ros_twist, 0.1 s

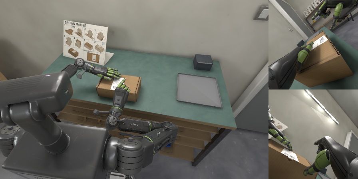R 443 -114 935, 90 -12 -41, 41 -6 91, 68, tips 15 -11 123, 15 102 125, 6 43 74, -10 40 66, -21 39 60. L 573 21 849, 2 -39 -92, -6 92 -39, 19, tips 56 -104 74, 23 -133 107, 2 -142 112, -18 -135 107, -40 -123 85. Base. Camera -130 -269 1564, 67 11 -73, 14 -99 -2

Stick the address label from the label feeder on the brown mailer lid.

right_twist: {linear: {x: 0.011, y: -0.093, z: 0.020}, angular: {x: 0.01, y: -0.45, z: 0.38}}
right_gripper: {position: 0.069}
right_thumb: {thumb_x: 0.000, thumb_y: 0.000, thumb_z: 0.000}
right_index: {index_x: 0.000, index_y: 0.000, index_z: 0.000}
right_middle: {middle_x: 0.000, middle_y: 0.000, middle_z: 0.000}
right_ring: {ring_x: 0.000, ring_y: 0.000, ring_z: 0.000}
right_little: {little_x: 0.000, little_y: 0.000, little_z: 0.000}
left_twist: {linear: {x: -0.074, y: 0.014, z: 0.046}, angular: {x: 0.01, y: 0.02, z: -0.23}}
left_gripper: {position: 0.022}
left_thumb: {thumb_x: 0.000, thumb_y: 0.000, thumb_z: 0.000}
left_index: {index_x: 0.009, index_y: -0.038, index_z: -0.033}
left_middle: {middle_x: 0.007, middle_y: -0.028, middle_z: -0.018}
left_ring: {ring_x: 0.006, ring_y: -0.041, ring_z: -0.039}
left_little: {little_x: 0.000, little_y: 0.000, little_z: 0.000}
cmd_vel: {linear: {x: 0.000, y: 0.000}, angular: {z: 0.00}}
